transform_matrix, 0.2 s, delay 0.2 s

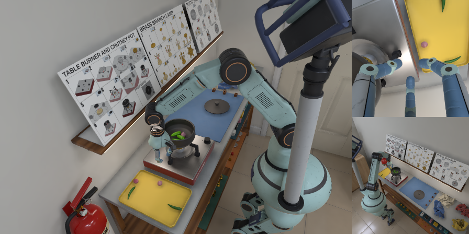R 463 229 989, -1 -4 -100, 72 69 -3, 37, tips 0 -26 146, 23 13 147, -23 13 146. Base. Camera 23 810 1791, 40 -67 -62, -88 -47 -7
matrix: -0.692 0.722 -0.007 0.463 0.721 0.692 -0.036 0.229 -0.021 -0.030 -0.999 0.989; gripper: 0.037; thumb: 0.000 -0.026 0.146; index: 0.023 0.013 0.147; middle: -0.023 0.013 0.146
base: 0.000 0.000 0.000

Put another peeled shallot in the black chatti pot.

matrix: -0.558 0.830 0.000 0.467 0.830 0.558 -0.008 0.265 -0.006 -0.005 -1.000 0.909; thumb: 0.000 -0.027 0.146; middle: -0.022 0.013 0.146
